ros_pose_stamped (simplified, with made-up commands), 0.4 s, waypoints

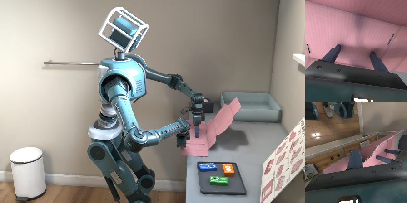R 354 -101 829, -7 65 -76, -7 76 65, 0. L 447 97 815, 2 0 -100, 1 100 0, 89. Base. Camera 389 -1756 1599, -10 95 -31, 99 11 0
right_pose: {position: {x: 0.3542, y: -0.1015, z: 0.8291}, orientation: {x: 0.044, y: -0.937, z: -0.346, w: 0.019}}
right_gripper: {position: 0.0000}
left_pose: {position: {x: 0.4471, y: 0.0972, z: 0.8148}, orientation: {x: 0.005, y: 1.000, z: 0.000, w: 0.009}}
left_gripper: {position: 0.0887}
base: {forward: 0.0000, left: 0.0000, turn_left: 0.000}

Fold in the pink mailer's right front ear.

right_pose: {position: {x: 0.3992, y: -0.0565, z: 0.8439}, orientation: {x: 0.043, y: -0.937, z: -0.346, w: 0.019}}
left_pose: {position: {x: 0.4442, y: 0.1001, z: 0.7988}, orientation: {x: 0.006, y: 1.000, z: 0.003, w: 0.005}}
left_gripper: {position: 0.0890}
base: {forward: -0.0002, left: 0.0000, turn_left: 0.000}
